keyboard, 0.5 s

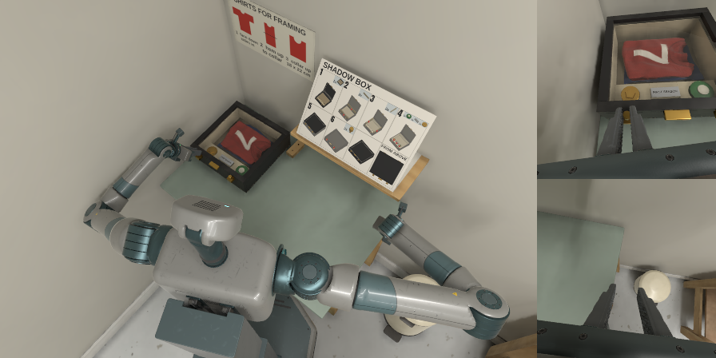R 344 1405 534, 22 94 26, 79 -1 -62, 42. L -455 1442 981, 31 83 47, 84 0 -54, 13. Base. Camera 1565, -8 87 49, 100 9 0

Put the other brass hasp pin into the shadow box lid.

L> f7 x13
